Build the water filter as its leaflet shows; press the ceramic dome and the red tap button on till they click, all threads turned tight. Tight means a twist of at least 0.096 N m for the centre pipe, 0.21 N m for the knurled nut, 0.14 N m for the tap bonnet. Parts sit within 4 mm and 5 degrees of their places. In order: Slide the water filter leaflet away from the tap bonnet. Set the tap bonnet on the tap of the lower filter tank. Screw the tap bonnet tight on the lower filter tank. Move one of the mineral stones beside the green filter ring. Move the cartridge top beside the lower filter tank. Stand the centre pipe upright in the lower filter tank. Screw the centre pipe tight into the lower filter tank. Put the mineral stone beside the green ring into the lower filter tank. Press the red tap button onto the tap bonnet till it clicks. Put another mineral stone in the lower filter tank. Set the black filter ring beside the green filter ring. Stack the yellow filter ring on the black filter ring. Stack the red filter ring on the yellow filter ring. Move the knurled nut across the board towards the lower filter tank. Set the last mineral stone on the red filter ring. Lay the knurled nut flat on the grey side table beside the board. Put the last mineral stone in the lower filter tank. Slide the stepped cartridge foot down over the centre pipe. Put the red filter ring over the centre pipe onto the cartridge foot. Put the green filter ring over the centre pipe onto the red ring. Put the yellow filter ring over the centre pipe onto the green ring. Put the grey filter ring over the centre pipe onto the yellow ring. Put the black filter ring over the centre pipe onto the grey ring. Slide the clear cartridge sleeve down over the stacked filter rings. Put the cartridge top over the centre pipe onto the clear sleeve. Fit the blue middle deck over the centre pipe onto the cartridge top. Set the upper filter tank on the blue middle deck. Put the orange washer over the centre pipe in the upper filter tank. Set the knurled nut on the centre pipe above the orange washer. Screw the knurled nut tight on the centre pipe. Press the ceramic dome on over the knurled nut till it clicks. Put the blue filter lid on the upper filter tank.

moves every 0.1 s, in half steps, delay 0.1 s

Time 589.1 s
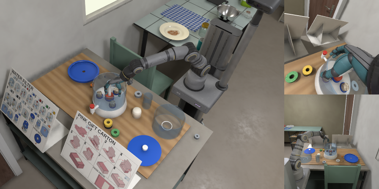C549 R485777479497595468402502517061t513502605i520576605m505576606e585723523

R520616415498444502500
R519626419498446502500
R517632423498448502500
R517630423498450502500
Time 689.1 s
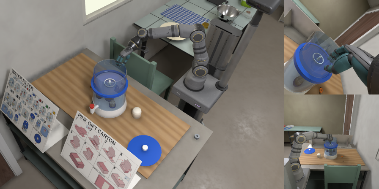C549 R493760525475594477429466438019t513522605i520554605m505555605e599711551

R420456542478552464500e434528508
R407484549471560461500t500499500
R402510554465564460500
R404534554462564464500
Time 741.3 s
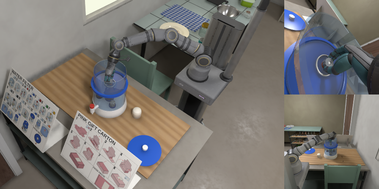C549 R478777507500600500458500409025t513520604i520557605m506557605e561724557

R500498498500558500500
R500500498502592500500
R500502498502620500500
R500502500502636500500
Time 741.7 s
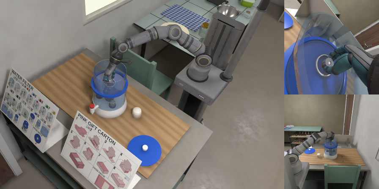C549 R478777507500600501432501427024t512520604i521556605m506557605e564717557

R500502502500644500500
R498500502498646502500
R498498502498648504500e530506365
R498498502500650504500
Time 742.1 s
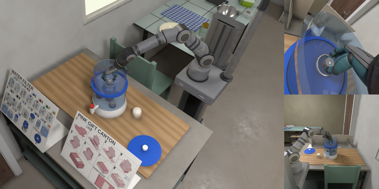C549 R479777507502600500400502493024t511520604i521557606m506558604e573706540

R498498502504646504500
R498498500504630504500
R500498500504606504500
R500498500504570502500t504517495i498491497
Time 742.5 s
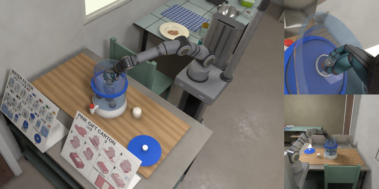C549 R478777507501600499422501563024t512520604i521556606m506557604e573714523

hold
R502498500502516500500
hold
hold
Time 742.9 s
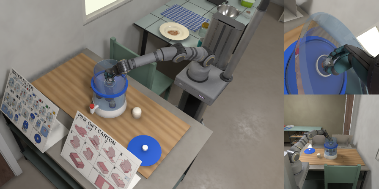C549 R478777508500600500438500579024t513519604i521556605m506557604e569723519

hold
R500498500500498500500t502513497i498493498m500495499
Rt501504500i499498500m500498500
Rt500499500i500501500m500501500
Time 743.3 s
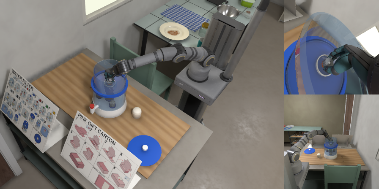C549 R478777508500600500438500579025t514520604i520557605m506557605e569724519

R500500500500494500500t500499500
R500500500500472500500t500499500i500502500m500502500
R500500500500444500500t500498500i500502500m500502500
R500500500500410500500t500495500i500507500m500506500
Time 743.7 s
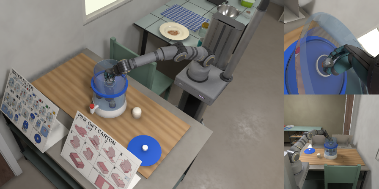C549 R478777507500600500433500574029t513517604i521559606m506559605e570722519

R500500500498382500500t500495500m500506500
R502502500498364500500t500497500
R502500498498356500500
R502498498498354502500
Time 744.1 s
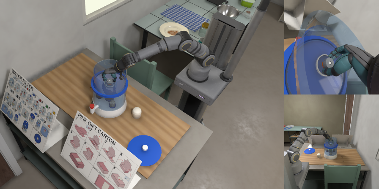C549 R478778507501600500402502522040t513513604i521565606m506565605e575709527

R500496498498354502500i499500500e458516652
R498492498498354502500
R496488500496358502500t499500500
R494486503494372503500
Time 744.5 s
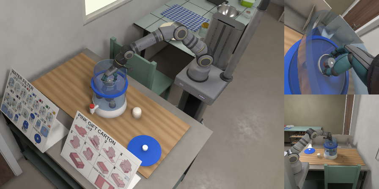C549 R479778506502600502415503447040t513513604i520565606m506565605e570708548

R496490504492396503500
R499494506494432501500
R500498504496462500500
R500500502
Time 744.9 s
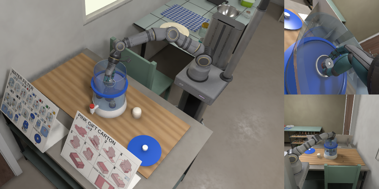C549 R478777507500600500454500411040t512513604i520565606m506566605e562722557

hold
hold
hold
Rt500503500i500497500m500497500
Rt500505500i500495500m500495500
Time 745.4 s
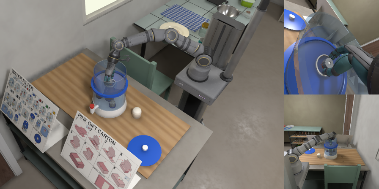C549 R478777507500600500458500409040t512513604i520565606m506565605e561724557

Rt500505500i500495500
Rt500505500i500494500m500495500
Rt500504500i500494500m500495500
Rt500499500i500494500m500495500
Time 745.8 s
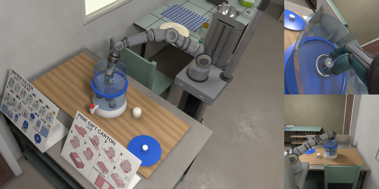C549 R478777507500600500458500409029t512518605i520559606m506559605e561724557

Ri500499500m500495500
Rt501505499i500497499m500499500
Rt501513498i500495499m500498499
Rt502517496i499492498m499496498
R500498500500506500500m499495498
R500498498500528500500t501516496i499491497m500493497
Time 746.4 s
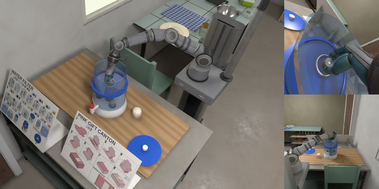C549 R478777507500600500458500409025t513519604i520557606m505557605e561724557

R500500498500558500500i499490497
R500500498502594500500
R500502500502620500500t503517496
R500502502500636500500m499493498
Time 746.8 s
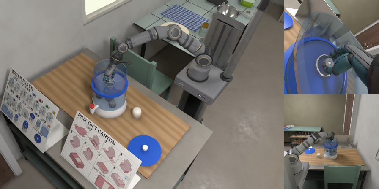C549 R478777507501600501432501427025t511519604i521556605m506557605e564717557

R500502502500644502500t504518496i498491498
R498500504498646502500
R498498504500648504500e532506365
R498498504502648504500
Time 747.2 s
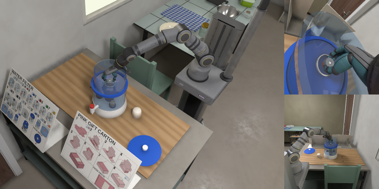C549 R479777507502600500400502493024t512520604i521557606m505557605e573706539

R498498502504646504500
R500498500504630504500
R500498500504606504500
R502498500502570502500
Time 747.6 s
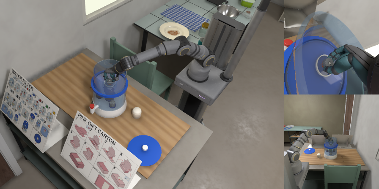C549 R478777508501600499422501563024t513519605i521556606m505556605e573714523

hold
hold
hold
hold
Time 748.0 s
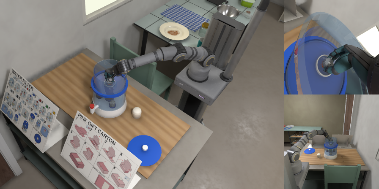C549 R478777508500600499438500579024t512519605i521556606m505556605e569723519

hold
R500500500502498500500t502514497i498493498m500495498
Rt501505499i499497499m500498499
Rt500499500i500501500m500501500
R500500500500494500500t500499500i500501500m500501500
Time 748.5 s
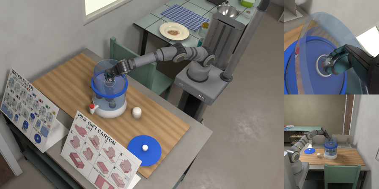C549 R478777508500600500438500579025t512519605i520557606m505557605e569723519

R500500500498472500500t500498500i500502500m500502500
R500500500498444500500t500498500i500502500m500502500
R500498500498410500500t500495500i500507500m500506500
R502498500498382500500t500495500i500508500m500507500
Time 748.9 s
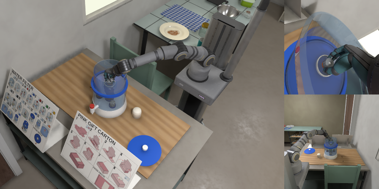C549 R478777507500600500430500571030t512516605i520559606m505559605e571719520

R504500500498364500500t500497500i500506500
R504500500500356500500
R502498498500354502500t501501500i500500499
R500496496498354502500
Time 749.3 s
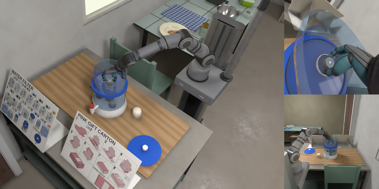C549 R479778508502600500401502513041t512512605i520566606m505566605e575707532

R498492496496354502500
R496488500494358503500
R494486503494372503500
R496490504492396503500
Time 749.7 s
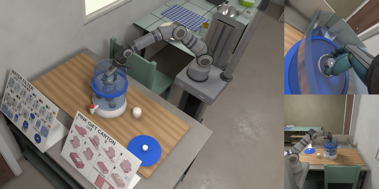C549 R479778506502600502421503439040t513513605i520565605m505566605e568711552

R499494506494432501500
R501500506496462500500
R500500504
hold
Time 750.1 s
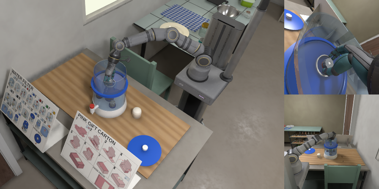C549 R479777507500600500454500411040t513513605i520566605m505566605e561723557

hold
hold
Rt499503500i500498501m500497500
Rt499506500i500495501m500495500
hold
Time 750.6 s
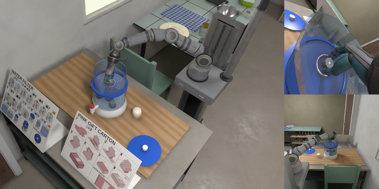C549 R479777507500600500458500409039t513514605i520565605m505565605e561724556

Rt500505500i500494500m500495500
Rt500505500i500493500m500495500
Rt500500499i500493500m501495500
Rt500502499i499497499m501500500
